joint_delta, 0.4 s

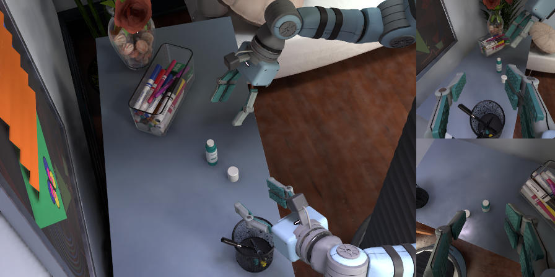R joints 21 15 88 -153 78 -20, 523 -252 843, 52 20 -83, 35 -94 0, 63. L joints 22 -3 79 57 -70 105, 514 8 901, 42 -81 -40, -90 -41 -11, 64. Torso joints 368. Camera 619 504 1894, -3 -55 -84, -99 16 -7

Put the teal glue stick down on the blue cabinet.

done
